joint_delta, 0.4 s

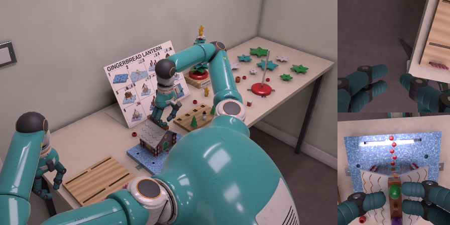R joints 130 81 -64 137 121 -95 8, 332 -167 164, -1 0 -100, 17 99 0, 16, tips 0 -18 129, 12 16 131, -12 16 130. L joints 133 108 -71 125 -61 104 -39, 372 328 204, 1 -1 -100, 0 -100 1, 15, tips 0 16 145, 12 -16 147, -12 -16 147. Torso joints 330. Base. Camera -289 640 937, 49 -65 -58, -80 -60 0

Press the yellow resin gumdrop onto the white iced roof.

R474640543505538457380507t500497500i500504500m500504500 L500500500500500500500501t500500500i500500500m500500500 B500500500
